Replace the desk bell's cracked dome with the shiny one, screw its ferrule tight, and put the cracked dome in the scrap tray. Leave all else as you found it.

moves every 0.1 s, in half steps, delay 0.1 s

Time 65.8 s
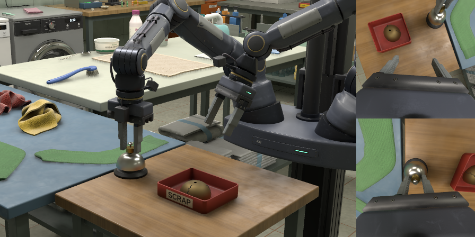C517 R471631594500600500590500456033e494551666 L526616596458588481459500591090e620528601

R502500502500388500500
R502500500500386500500
R502500500500388500500
R502500500500388500500e484520505
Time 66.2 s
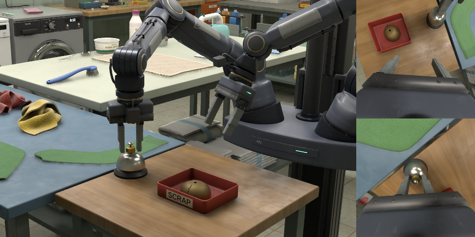C517 R471632594500600500589500546033e491555668 L526616596458588481459500591090e620528601

R502500502500388500500
R502500502500388500500
R502500500500390500500
R502500500500388500500e488522506
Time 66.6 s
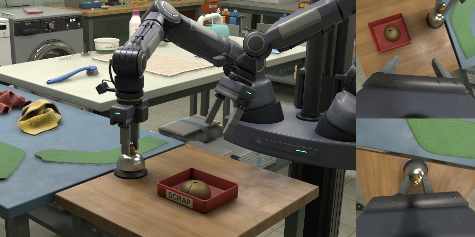C517 R471632594500600500527499596033e488558669 L526616596458588481459500591090e620527601

R502500502498386500500
R502500502498386500500
R502498500500388502500
R502500500500388500500
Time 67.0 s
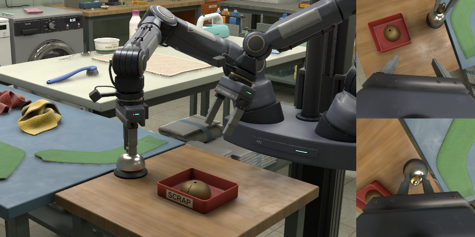C517 R471632594500600500446500584033e486562670 L526616596458588481459500591090e620528601

R502500500500396500500e488524502
R502500502500434500500
R502498502500474500500
hold
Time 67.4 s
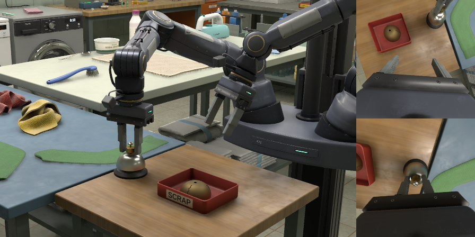C517 R471633594500600500408500539033e484565671 L526616596458588481459500591090e620528601

R502498500500502500479
hold
hold
hold
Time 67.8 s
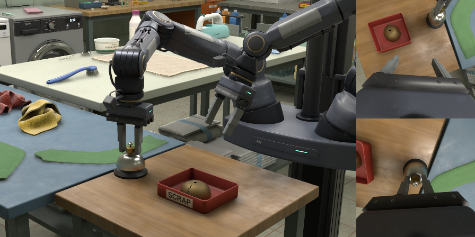C517 R471632594500600500408500539024e484565671 L526616596458588481459500591090e620528601

hold
hold
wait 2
R502500502500546500500
R502500502500592500500
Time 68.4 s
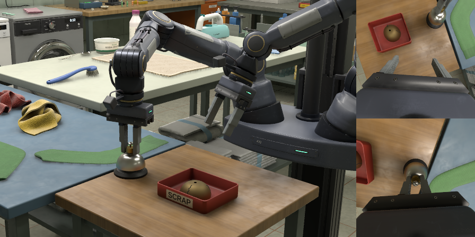C517 R471632594500600500414500551023e484564671 L526616596458588481459500591090e620528601

R502502502500610502500
R502504502500610502500
R502504502500612500500e506492494
R502504502500610500500
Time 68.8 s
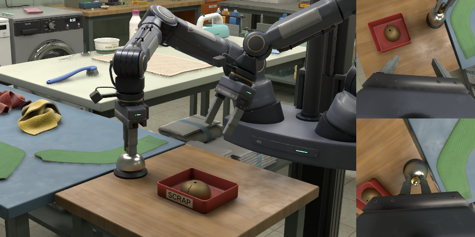C517 R471632594500600500478500597023e487560670 L526616596458588481459500591090e620528601

R502504502500614500500
R502504502500612500500
R502504502500612500500
R502504502500612500500e508492492
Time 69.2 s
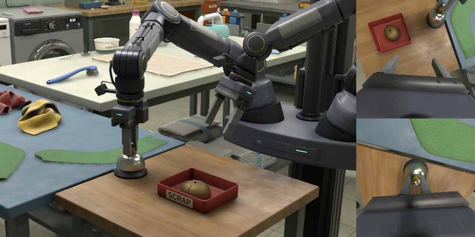C517 R471633594500600500557500582023e489557669 L526616596458588481459500591090e620528601

R502504502500612500500
R502504502500612500500
R502504502500614500500
R502504502500612500500
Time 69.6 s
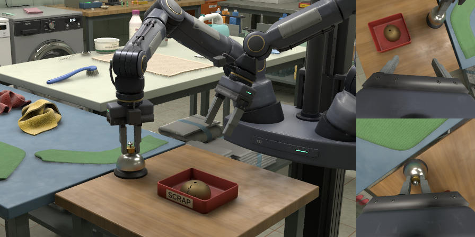C517 R471633594500600500599500513023e492554667 L526616596458588481459500591090e620528601

R502504502500610500500e510494490
R502504502500612500500
R502504502500614500500
R502504502500612500500
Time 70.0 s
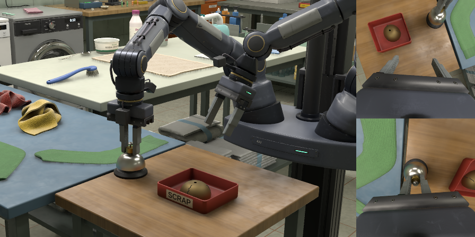C517 R471633594500600500577500436023e495551665 L526616596458588481459500591090e620528601

R502504502500612500500
R502504502500614500500
R502504502500612500500e512494488
R502504502500612500500
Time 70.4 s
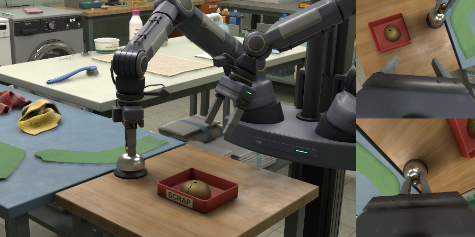C517 R471633594500600500505500400023e499548663 L526616596458588481459500591090e620528601

R502504502500612500500
R502504500500614500500
R502502500500614500500
R502500502500610500500e514496488
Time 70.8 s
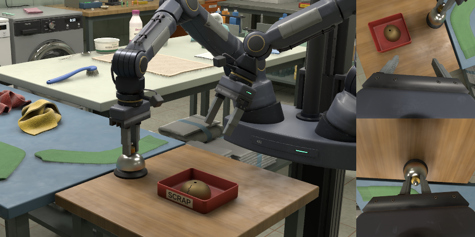C517 R471633594500600500430500429023e503546660 L526616596458588481459500591090e620528601

R502500502500612500500
R502498502500604500510
R502498502500566500500
R502498502500526500500
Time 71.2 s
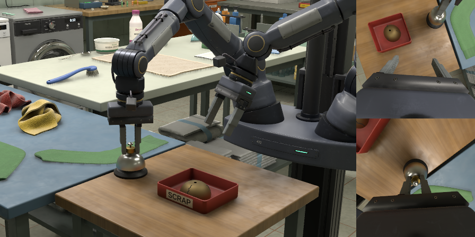C517 R471633594500600500401500490023e506545658 L526616596458588481459500591090e620528601

hold
hold
hold
R502498500500492500500
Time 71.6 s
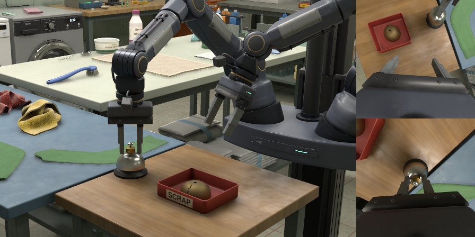C517 R471633594500600500400500492033e506544658 L526616596458588481459500591090e620528601

R502498500500454500500
R502498502500412500500
R502498502500390500500
R502498500500388500500
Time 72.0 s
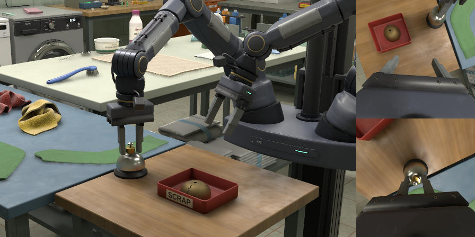C517 R471633594500600500418500443033e504545660 L526616596458588481459500591090e620528601

R500498500500386500500e474516513
R502498500500386500500
R502498502500390500500
R502498502500388500500
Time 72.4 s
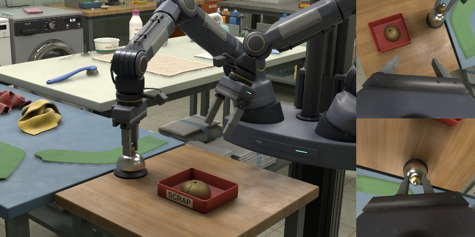C517 R471632594500600500487500401033e499548663 L526616596458588481459500591090e620528601

R502498502500386500500
R502498500500384500500
R502498502500388500500
R502498502500390500500e480518509
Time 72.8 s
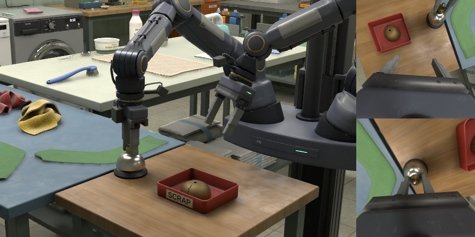C517 R471632594500600500565500424033e496550665 L526616596458588481459500591090e620528601

R502500502500390500500
R502500500500388500500
R502498500500388500500
R502498500500386500500
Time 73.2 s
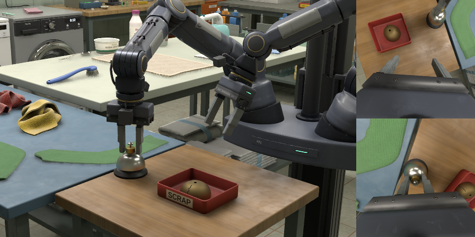C517 R471632594500600500600500496033e493553667 L526616596458588481459500591090e620528601

R502498502500388500500
R502498502500388500500e482522505
R502498502500388500500
R502498500500386500500
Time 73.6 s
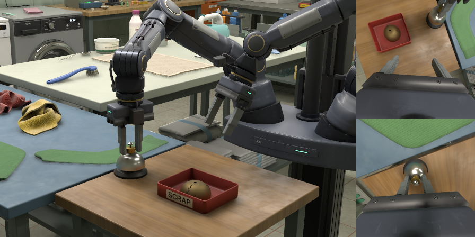C517 R471632594500600500571500570033e489557669 L526616596458588481459500591090e620528601

R502496500500386500500
R502498500500386502500
R502500502500386500500e486522506
R502498502500386500500
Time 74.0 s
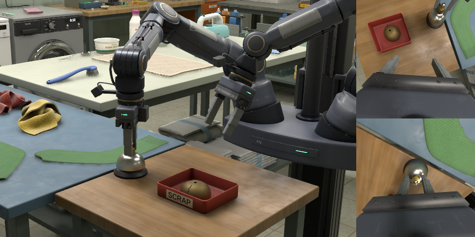C517 R471632594500600500495500600033e487560670 L526616596458588481459500591090e620528601

R500498500500388500500
R502498500500388500500
R504498500500386500500
R502498502498394500500e490516504
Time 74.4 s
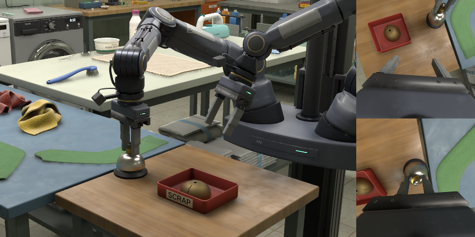C517 R471632594500600500423500564033e485563670 L526616596458588481459500591090e620528601

R502498502500434500500
R502498502500474500500
hold
R502498500500500500479
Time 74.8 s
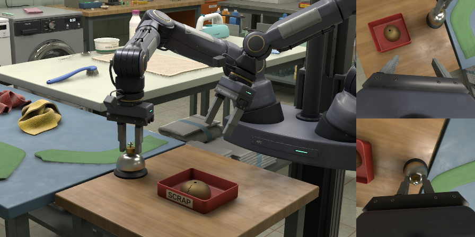C517 R471632594500600500408500539033e484564671 L526616596458588481459500591090e620528601

hold
hold
hold
hold
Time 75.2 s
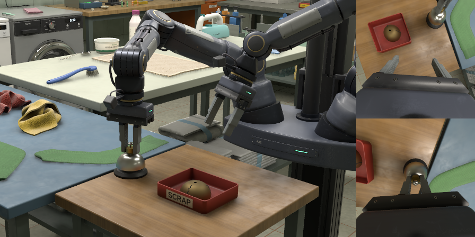C517 R471632594500600500408500539023e484564671 L526616596458588481459500591090e620528601

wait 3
R502500502500546500500
R502500502500592500500e504494496
R502502502500612502500
R502504502500612500500
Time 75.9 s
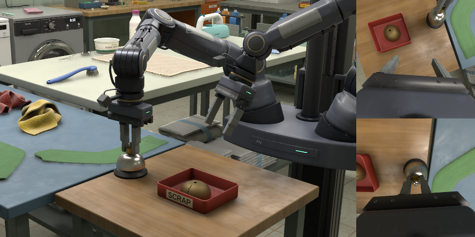C517 R471632594500600500425500566023e485563671 L526616596458588481459500591090e620528601

R502504502500614500500
R502504502500614500500
R502504502500612500500e508492492
R502504502500614500500
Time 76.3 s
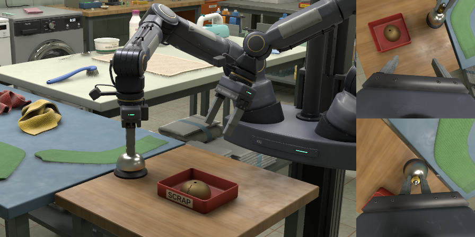C517 R471632594500600500509500600023e488559669 L526616596458588481459500591090e620528601

R502504502500612500500
R502504502500612500500
R502504502502614500500e508494490
R502504502502612500500
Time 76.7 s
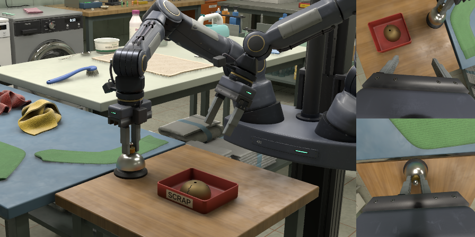C517 R471632594500600500579500561023e490556668 L526616596458588481459500591090e620528601

R502504502500612500500
R502504502500612500500
R502504502500612500500
R502504502500612500500
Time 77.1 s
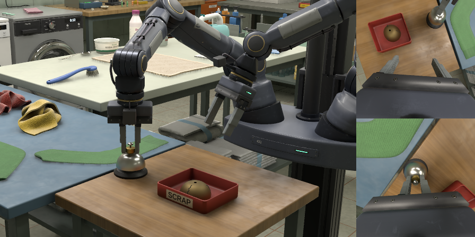C517 R471632594500600500600500493023e492553667 L526616596458588481459500591090e620528601

R502504502500612500500e512492490
R502504502500614500500
R502504502500614500500
R502504502500612500500
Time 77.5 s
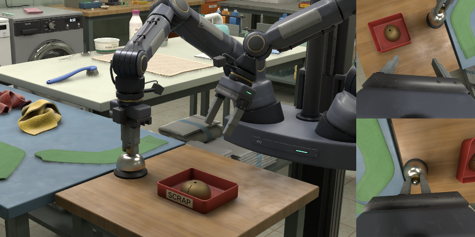C517 R471632594500600500553500415023e497549664 L526616596458588481459500591090e620528601

R502504502500612500500
R502504502500612500500e512494488
R502504502500612500500
R502504502500614500500
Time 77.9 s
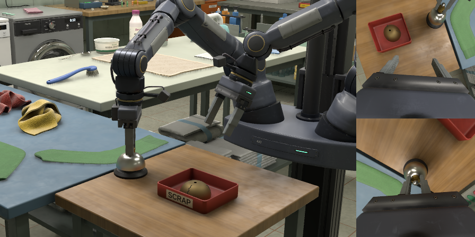C517 R471632594500600500474500403023e500547662 L526616596457588481459500591090e620528601

R502502502500614500500
R502500502500614500500
R502500502500614500500
R502498502500606500510e514496488
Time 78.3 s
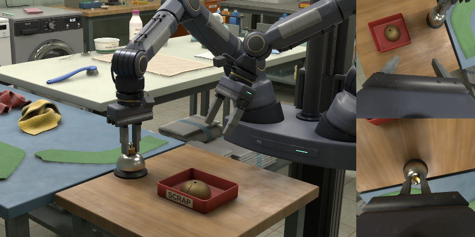C517 R471632594500600500411500454023e505545659 L526616596458588481459500591090e620528601

R502498502500568500500
hold
R502498502500504500500
hold
